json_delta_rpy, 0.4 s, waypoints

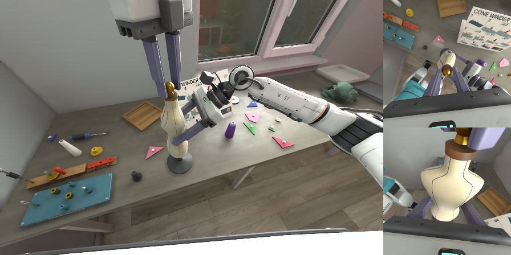R 432 37 1011, -13 75 -64, 99 17 0, 86. L 433 32 1177, 0 -1 -100, 73 -68 1, 36. Base. Camera 148 -5 1352, 66 -4 -75, -6 -100 0

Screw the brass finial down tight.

{"right": {"position": {"x": 0.0, "y": -0.2, "z": 0.0}, "grip": 0.59}, "left": {"position": {"x": -0.2, "y": 0.0, "z": -0.1}, "rotation": {"roll": 0.4, "pitch": 0.5, "yaw": 46.1}}}
